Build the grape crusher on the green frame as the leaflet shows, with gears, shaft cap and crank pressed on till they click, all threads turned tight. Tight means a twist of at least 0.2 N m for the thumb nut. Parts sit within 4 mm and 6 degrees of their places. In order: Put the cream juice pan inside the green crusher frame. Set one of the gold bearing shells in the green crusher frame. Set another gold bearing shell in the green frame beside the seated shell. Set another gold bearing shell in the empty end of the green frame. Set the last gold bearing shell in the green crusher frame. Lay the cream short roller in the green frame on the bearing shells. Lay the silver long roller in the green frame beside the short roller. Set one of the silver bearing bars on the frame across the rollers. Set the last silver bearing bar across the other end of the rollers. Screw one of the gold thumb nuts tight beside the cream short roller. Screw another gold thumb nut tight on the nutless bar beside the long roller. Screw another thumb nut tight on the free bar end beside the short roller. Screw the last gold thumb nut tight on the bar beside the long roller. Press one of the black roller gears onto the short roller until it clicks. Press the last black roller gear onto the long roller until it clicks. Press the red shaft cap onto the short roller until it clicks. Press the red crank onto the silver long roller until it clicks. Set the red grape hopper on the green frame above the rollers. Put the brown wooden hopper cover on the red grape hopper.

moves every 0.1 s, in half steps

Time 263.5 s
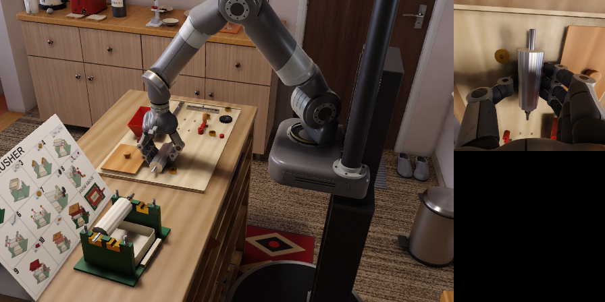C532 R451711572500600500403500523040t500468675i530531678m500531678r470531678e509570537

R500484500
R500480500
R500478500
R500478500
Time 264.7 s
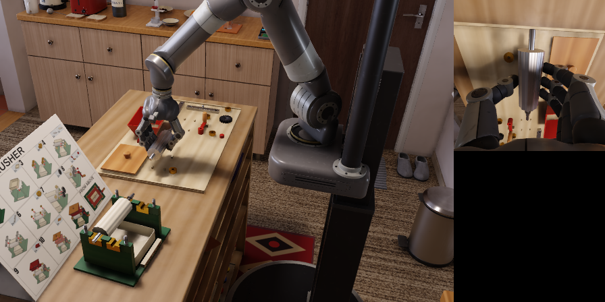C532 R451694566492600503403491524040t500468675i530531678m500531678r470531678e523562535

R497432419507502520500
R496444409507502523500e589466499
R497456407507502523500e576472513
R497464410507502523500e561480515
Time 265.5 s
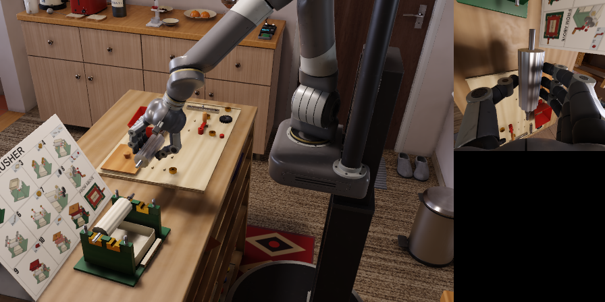C532 R449677528458590514413456523040t500468675i530531678m500531678r470531678e551552534

R497484419507504523500
R496486416506502522500
R497488415506502525500
R496490412506502525500
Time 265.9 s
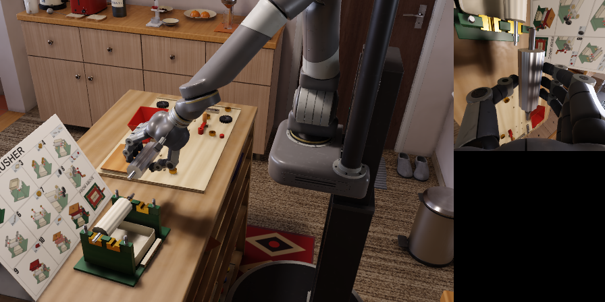C532 R448675512445582519422442522040t500468675i530531678m500531678r470531678e555553525

R495492402508502526500e514520425
R495494395507502527500e505526424
R494500392507502527500e498530425
R495506395506502525500e493538421
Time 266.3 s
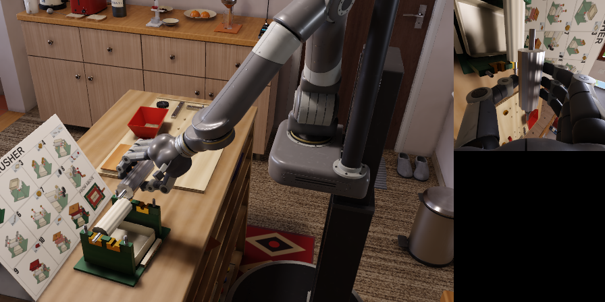C532 R447674489430568524435426520040t500468675i530531678m500531678r470531678e557559508

R494516396506502522500e494546415
R495526406505500519500e500552414
R498532433502500515500
R500530465501500510500
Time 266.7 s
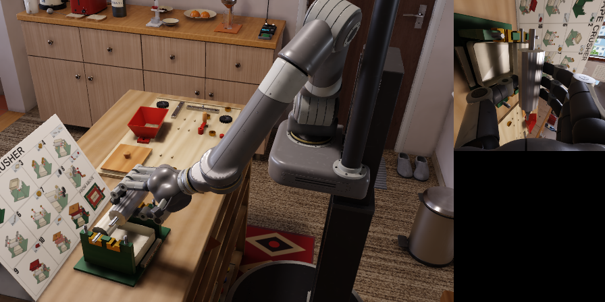C532 R446680468421555527448417518040t500468675i530531678m500531678r470531678e557570490

R500516488
hold
R501498503
hold
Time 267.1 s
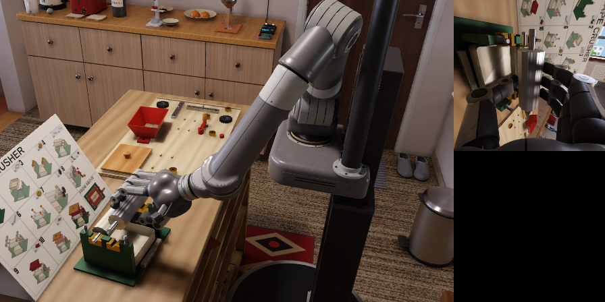C532 R446681467421555527448416518040t500468675i530531678m500531678r470531678e557572487

hold
R502502501
R501518503
R499534502
R497538501
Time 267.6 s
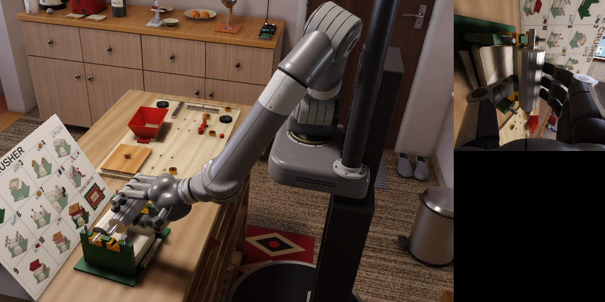C532 R446685467421555527448416518040t500468675i530531678m500531678r470531678e556574484

R500532500
R502526501
R502524501
R502522501
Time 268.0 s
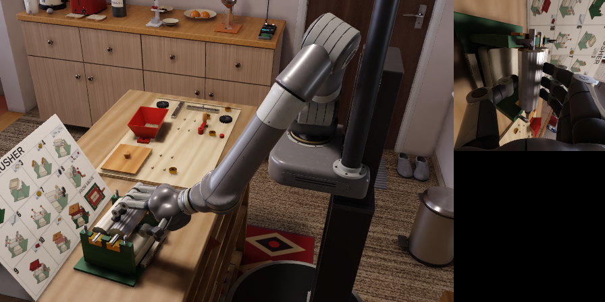C532 R445693467421555527448416517040t500468675i530531678m500531678r470531678e555579480

R502518501
R502508501
R500502500500498500500
hold
